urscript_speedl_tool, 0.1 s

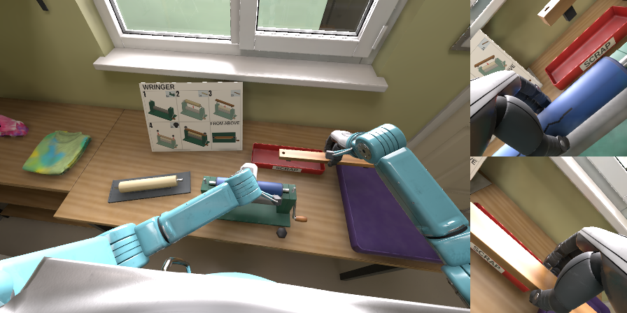R 302 528 379, 0 100 0, 11 0 99, 26, tips 15 24 124, 21 65 125, 4 66 125. L 46 609 317, 0 100 0, -11 0 -99, 37, tips 15 -20 124, 21 -71 125, 4 -72 125. Base. Head 6 54. Camera 1495, 0 81 59, 100 0 0

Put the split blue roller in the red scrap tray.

speedl(in_tool([0.000, 0.000, 0.000, 0.00, 0.00, 0.00]), a=5) # right
rq_move(223) # right
set_thumb([0.000, 0.000, 0.000]) # right
set_index([0.000, 0.000, 0.000]) # right
set_middle([0.000, 0.000, 0.000]) # right
speedl(in_tool([0.002, 0.000, -0.123, 0.00, 0.00, 0.00]), a=5) # left
rq_move(197) # left
set_thumb([0.000, 0.000, 0.000]) # left
set_index([0.000, 0.000, 0.000]) # left
set_middle([0.000, 0.000, 0.000]) # left
set_base([0.000, 0.000, 0.00])
set_head([0.00, 0.00])
